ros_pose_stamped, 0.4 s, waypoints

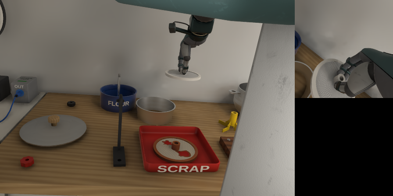R 511 -154 175, 1 0 -100, 93 -36 1, 13, tips 15 31 124, 24 60 125, 6 59 125. Camera -205 274 384, 86 -36 -37, -36 -93 9
pose: {position: {x: 0.5115, y: -0.1542, z: 0.1750}, orientation: {x: 0.825, y: 0.565, z: 0.005, w: 0.001}}
gripper: {position: 0.0128}
thumb: {thumb_x: 0.0153, thumb_y: 0.0314, thumb_z: 0.1238}
index: {index_x: 0.0240, index_y: 0.0598, index_z: 0.1254}
middle: {middle_x: 0.0056, middle_y: 0.0586, middle_z: 0.1251}

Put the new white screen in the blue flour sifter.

pose: {position: {x: 0.5894, y: -0.0281, z: 0.2122}, orientation: {x: 0.744, y: 0.668, z: 0.017, w: 0.005}}
gripper: {position: 0.0011}
thumb: {thumb_x: 0.0163, thumb_y: 0.0433, thumb_z: 0.1202}
index: {index_x: 0.0227, index_y: 0.0533, index_z: 0.1233}
middle: {middle_x: 0.0055, middle_y: 0.0537, middle_z: 0.1231}
